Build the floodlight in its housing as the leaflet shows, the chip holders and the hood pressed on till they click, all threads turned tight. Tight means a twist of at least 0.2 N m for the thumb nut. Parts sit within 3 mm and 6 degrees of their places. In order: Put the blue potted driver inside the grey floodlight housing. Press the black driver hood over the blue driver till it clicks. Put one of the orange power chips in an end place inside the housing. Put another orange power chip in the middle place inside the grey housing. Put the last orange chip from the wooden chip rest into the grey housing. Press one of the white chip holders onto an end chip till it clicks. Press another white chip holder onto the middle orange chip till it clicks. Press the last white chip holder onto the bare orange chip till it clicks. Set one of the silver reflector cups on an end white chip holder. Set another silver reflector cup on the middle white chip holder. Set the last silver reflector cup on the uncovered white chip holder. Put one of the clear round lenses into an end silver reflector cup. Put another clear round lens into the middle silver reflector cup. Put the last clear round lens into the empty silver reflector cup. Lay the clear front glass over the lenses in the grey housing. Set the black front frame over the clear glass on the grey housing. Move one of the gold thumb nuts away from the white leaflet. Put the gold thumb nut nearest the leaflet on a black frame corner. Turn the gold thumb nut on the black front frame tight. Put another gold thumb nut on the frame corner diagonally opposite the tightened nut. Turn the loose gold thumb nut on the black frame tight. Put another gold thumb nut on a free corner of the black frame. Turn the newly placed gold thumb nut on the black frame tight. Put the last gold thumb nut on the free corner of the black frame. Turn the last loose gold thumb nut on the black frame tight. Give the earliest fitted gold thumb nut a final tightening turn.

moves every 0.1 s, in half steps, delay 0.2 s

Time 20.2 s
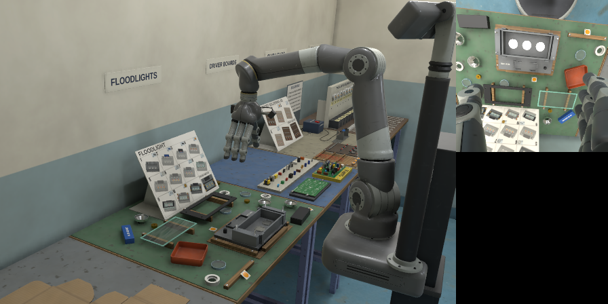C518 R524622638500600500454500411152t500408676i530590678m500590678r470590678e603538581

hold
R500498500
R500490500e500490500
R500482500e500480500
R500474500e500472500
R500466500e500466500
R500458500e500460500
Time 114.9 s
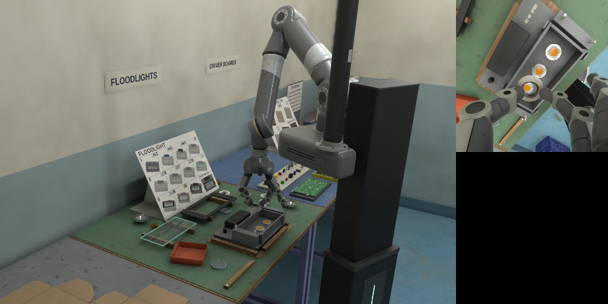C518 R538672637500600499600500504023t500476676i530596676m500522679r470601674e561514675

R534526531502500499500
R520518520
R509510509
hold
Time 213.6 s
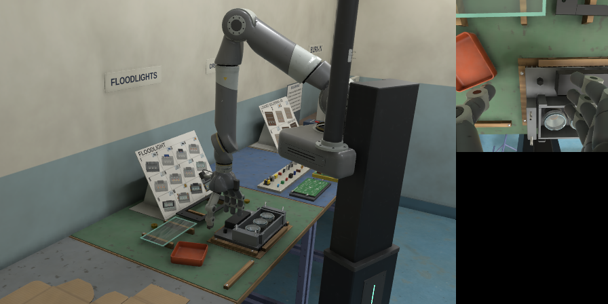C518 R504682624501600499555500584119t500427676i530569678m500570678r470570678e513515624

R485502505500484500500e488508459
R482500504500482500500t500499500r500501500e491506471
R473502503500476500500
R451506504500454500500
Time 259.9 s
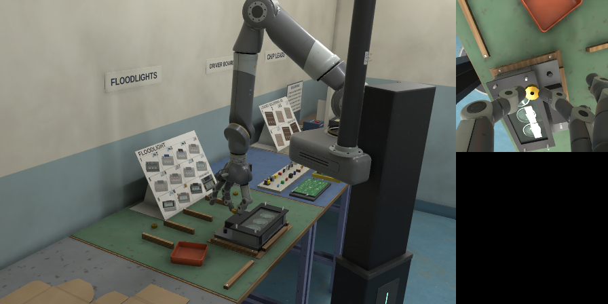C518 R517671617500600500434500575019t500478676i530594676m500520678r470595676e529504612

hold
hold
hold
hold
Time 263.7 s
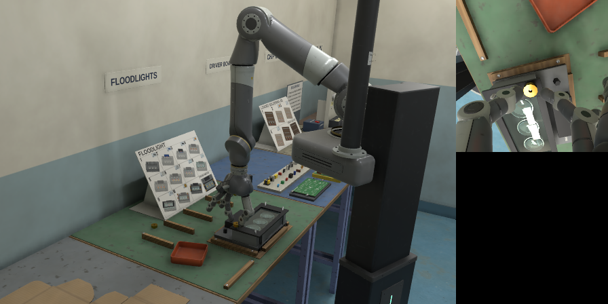C518 R517680616500600500429500570025t500475676i530618663m500523678r470616664e525513614

R499502498502398499500t500509497i500498502m500487495r500498501
R501500497499398498500t500504499i500500499m500495498r500500499
R502500499499398498500t500500501i500501499m500502501r500503497
R500500500500398500500r500503497
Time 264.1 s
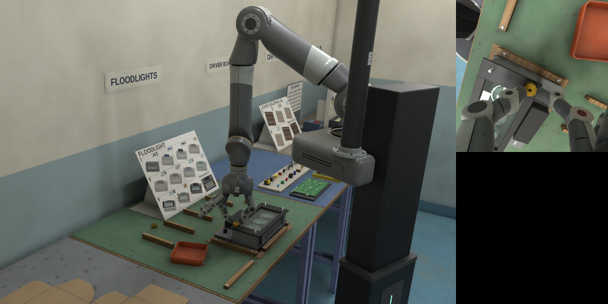C518 R517680616500600500400500501009t500481675i530623658m500514676r470621660e524512612

R501500497500398500500t500501501m500501503r500505495
R501500497500398500500t500504500
R502500499500398500500t500505500m500496500
R502500499500398500500t500505500m500494500
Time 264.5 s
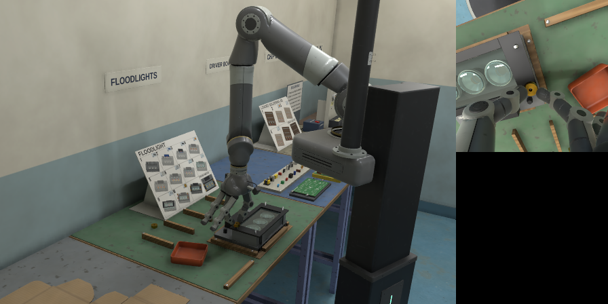C518 R517680615500600500429500430012t500481676i530625657m500516678r470619662e524512612

R502500499500404500500t500505500m500494500
R502500499500442500500t500505500
R503502501500482500500t500505500m500499499
Rt500503498i500499501m500493497
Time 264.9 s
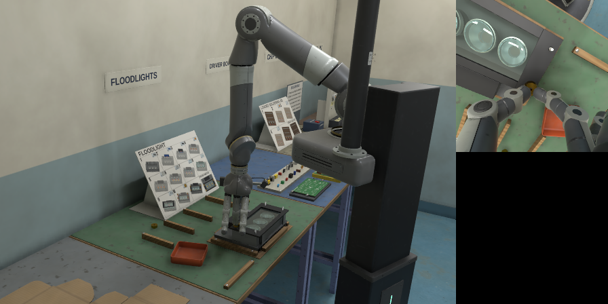C518 R518680615500600500494500400002t500486676i530625657m500512679r470619662e524512610

R501502502502512499500t500510495i500494505m500482492r500502498
R500502500502552499500t500516492i500493506m500472486r500498502
R499502503500596500500t500518491i500493506m500470484r500495504
R499502503500616500500i500492506m500470484r500494505
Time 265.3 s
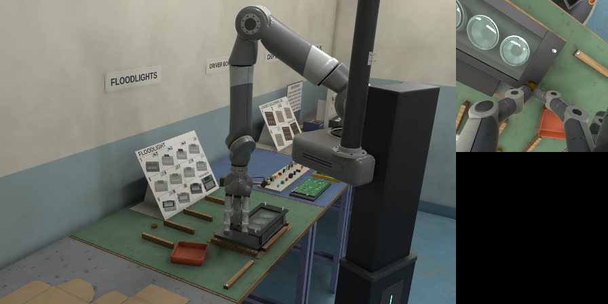C518 R518680615500600500490500400001t500487676i530622659m500512679r470618663e524512609

R499502503500620500500i500492506r500494505
R501502502500620500500i500492506r500494504
R501502502500620500500i500492505
R501502502500620500500i500492505r500496502
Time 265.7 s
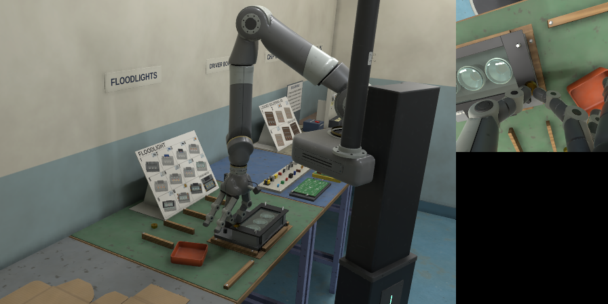C518 R517680615500600501419501441001t500487676i530613666m500511678r470611668e524512611

R501502502500618500500i500493504r500495503
R501502502501618502500i500493504r500495503
R500502500501620502500i500494503r500494503
R500502500500620500500
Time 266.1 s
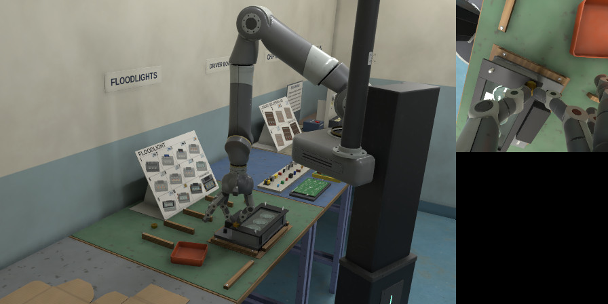C518 R517680616501600500403501526001t500487676i530604672m500511678r470606671e525512613

R500502500500618500500i500496502
R500502500501618502500i500496502r500496502
R500502500501618502500
R499502498500620500500r500496502
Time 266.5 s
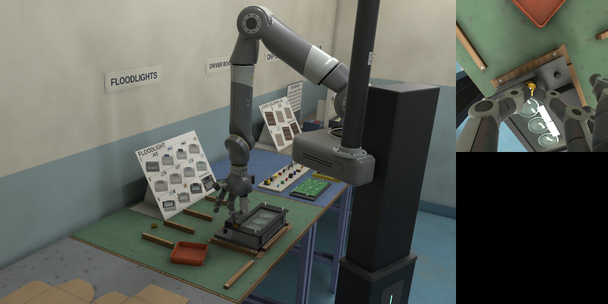C518 R518680616501600500460500591001t500487676i530599675m500511679r470600674e525512614

R499502498500620500500
R497502499501618502500
R497502499501618502500i500499500r500498501
R497502499500620500500
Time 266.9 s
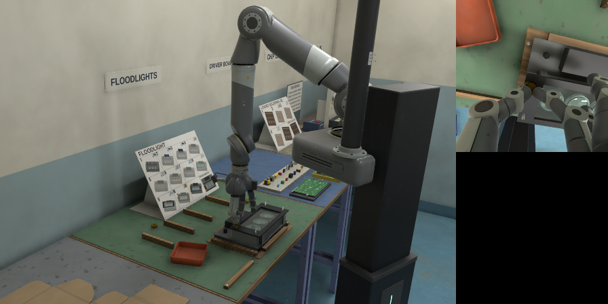C518 R519680616500600500546500589001t500487676i530596676m500512679r470597676e526512616

R497502499500620500500
R498502501500616500500
R498502501500614500500
R496502502500610500500
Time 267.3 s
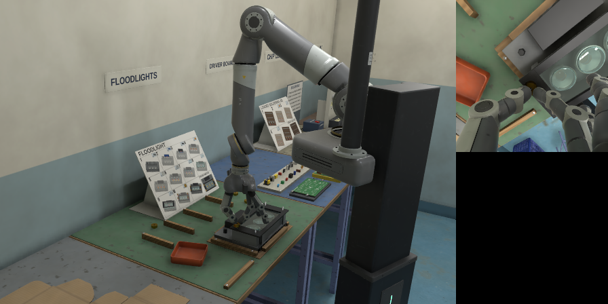C518 R519680615500600500598500521001t500487676i530595676m500512679r470595676e528513621

R496502502500606500500i500499500e521512547
R498502501500604500500t500515492i500503498m500474486r500503498
R499502503501602502500t500506496i500515492m500488493r500515492
R499502503501588502500t500496499i500521488m500502498r500523486
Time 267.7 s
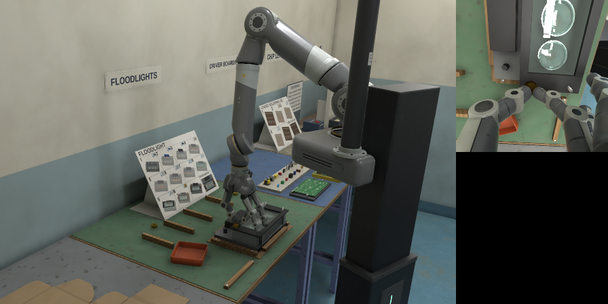C518 R518680615501600500583500444001t500487676i530595676m500512679r470595676e532514631

R499502503500550500500t500493500i500523486m500507500r500518489
Rt500491501i500518487m500508501r500514490
Rt500491501m500507501r500511491
Rt500495501m500503500r500508493
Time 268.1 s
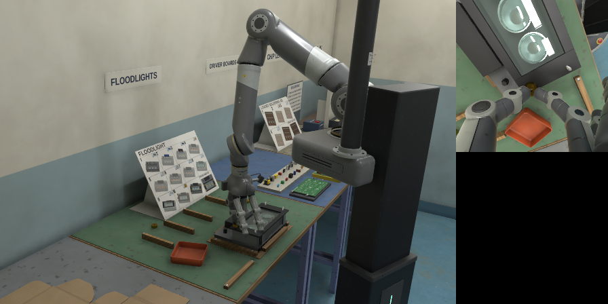C518 R518680615500600500546500411007t500484675i530617663m500515677r470615665e534516635

R500500500500490500500t500499500i500503497
R501500502500452500500t500501500m500499500e499498498
R501500502500416500500
R503500501500402500500
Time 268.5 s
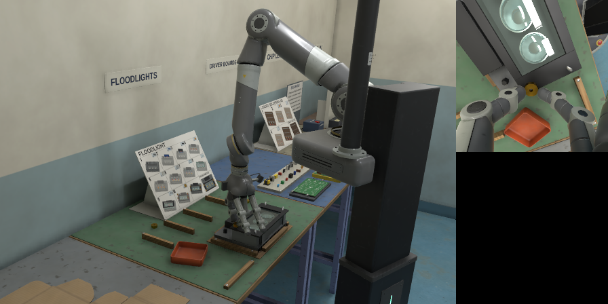C518 R518680615500600500552500415018t500478676i530623659m500519678r470624657e534516635

R503500501500400500500t500501500
R501500502500398500500
R499500503500396500500
R498498501500392500500
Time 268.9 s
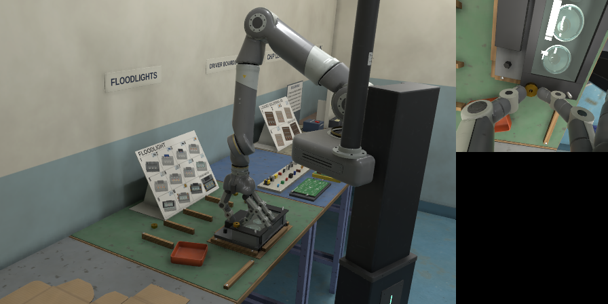C518 R518681615500600500596500473016t500479676i530622659m500518678r470625657e532515631

R498498501500388500500
R501500502499386498500
R501500502499384498500
R498500501500384500500
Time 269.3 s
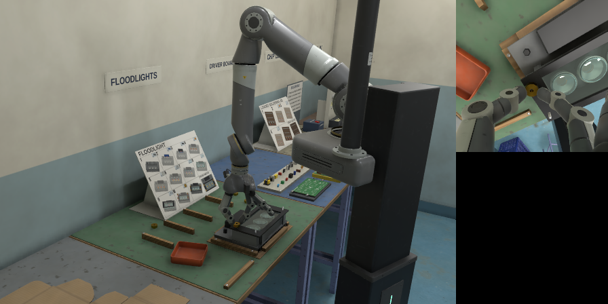C518 R518680616500600500584500554016t500479676i530622659m500518678r470625657e528513621

R498500501500384500500
R498500501500384500500
R498500501500384500500
R500500500500384500500
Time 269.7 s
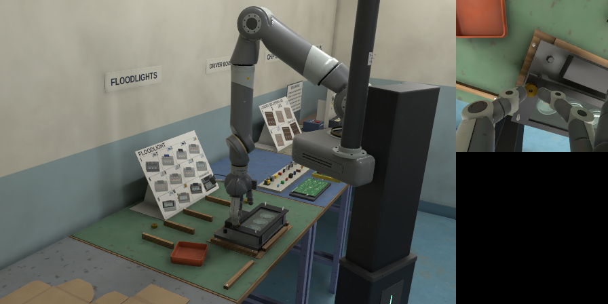C518 R518680616500600500510500600016t500479676i530622659m500518678r470625657e525513615

R499500498500386500500
R499500498500386500500
R499500498500384500500
R499500498500384500500t500505500i500502498m500495500
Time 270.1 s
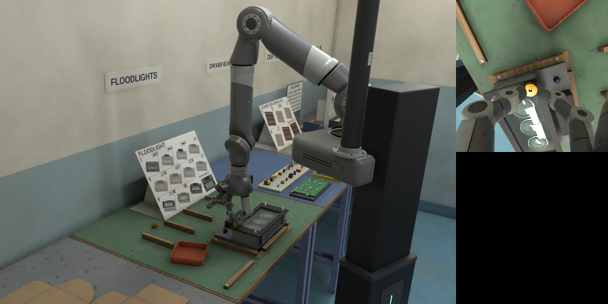C518 R517680616500600500429500570016t500479676i530622659m500518678r470625657e525513614

R499500498500386500500
R499500498500384500500t500505500m500495500
R502500499500384500500t500505500m500495500
R500500500500404500500t500505500m500495500
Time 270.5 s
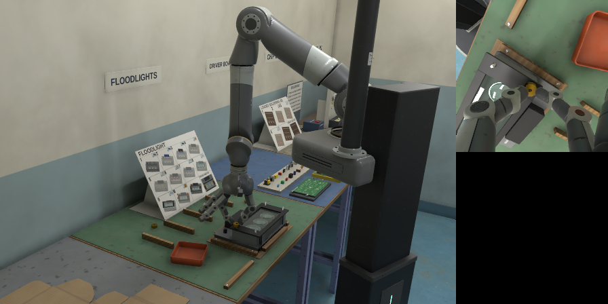C518 R517680615500600500401500488009t500482676i530622660m500515678r470625657e525513613

R500502500500450500500t500505500m500495500
R500502500502486499500t500505500m500495500
Rt500501500m500496499
R500502500500522500500t500508496i500501499m500486493r500496504
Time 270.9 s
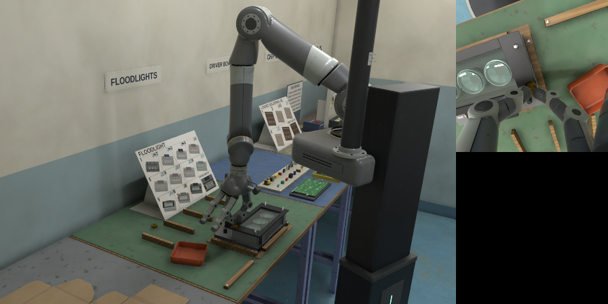C518 R517680615500600500423500436001t500487676i530621660m500511679r470625657e524512612

R501504502500568500500t500515492i500497502m500476487r500493506
R501504502500604500500t500519490i500493505m500471483r500493506
R501502502500618500500i500492506m500471484r500492506
R501502502500622500500i500495504r500492506
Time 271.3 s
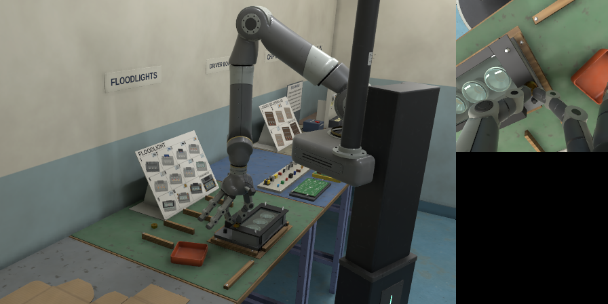C518 R517680615500600501407500463001t500487676i530618663m500511678r470621661e524512611

R501502502500622500500i500498501r500492506
R503502501500620500500r500492505
R502502499500620500500r500492505
R502502499500622500500i500502499r500492505
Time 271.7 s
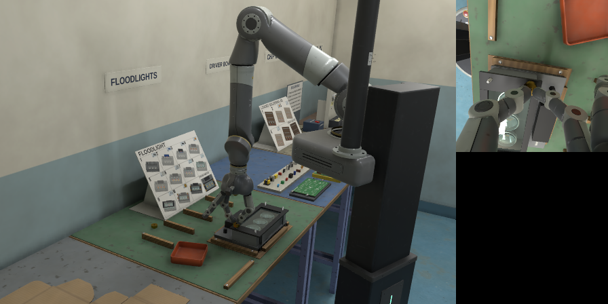C518 R517680616501600500413500550000t500487676i530607671m500511678r470612667e525512613

R502502499501622502500r500492505
R499502498501620502500r500492504
R499502498500620500500
R499502498500620500500
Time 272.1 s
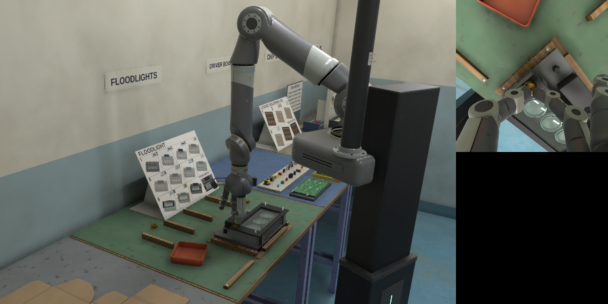C518 R518680616500600500485500599000t500487676i530606672m500511678r470602673e525512614

R499502498500620500500r500496501
R497502499500620500500
R497502499501620502500e514506542
R497502499501618502500
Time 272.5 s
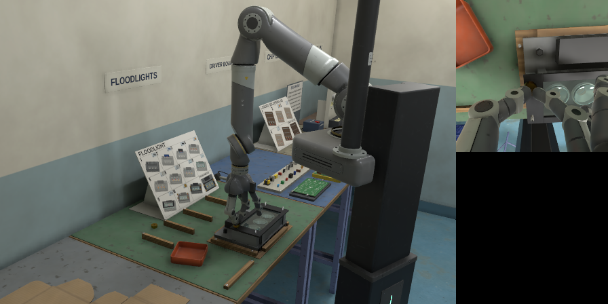C518 R519680616501600500568499574000t500487676i530607671m500511678r470596675e526513616

R497502499498614501500
R496502500500612500500
R496502500500608500500e522514554
R496502502501606502500t500518491
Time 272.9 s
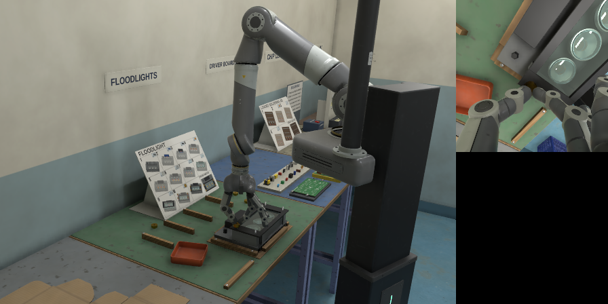C518 R519680615500600500600500496001t500487676i530607671m500511678r470595676e529513625

R496502502501604502500t500514493i500504497m500477488r500506498
R496502502500602500500t500503497i500505496m500492495r500515492
R497502503500582500500t500494500i500514490m500505499r500522487
R499502503501542502500t500492500m500508500r500520487
